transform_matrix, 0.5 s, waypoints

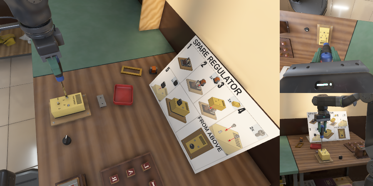R 334 -376 973, -1 0 -100, 96 26 -1, 32. Camera -70 -470 1363, 52 -27 -81, -30 -95 12
matrix: -0.264 0.964 -0.006 0.334 0.964 0.264 0.002 -0.376 0.003 -0.005 -1.000 0.973; gripper: 0.032

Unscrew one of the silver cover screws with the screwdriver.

matrix: 0.769 0.639 -0.001 0.333 0.639 -0.769 -0.004 -0.375 -0.003 0.003 -1.000 0.973; gripper: 0.022
